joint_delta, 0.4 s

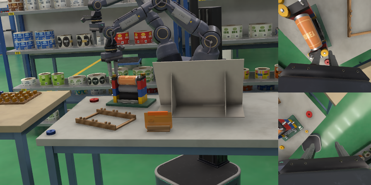R joints 33 13 24 90 -26 76 -4, 427 -375 322, 0 0 -100, 0 -100 0, 70. L joints -47 66 -30 63 11 66 116, 530 -88 180, 0 0 -100, 100 1 0, 25. Torso joints 595. Base. Camera 1567 1494 565, -58 -77 -26, -78 62 -8

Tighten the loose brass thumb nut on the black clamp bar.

R500500500500500500500500 L554478613499388494047475 B500500500
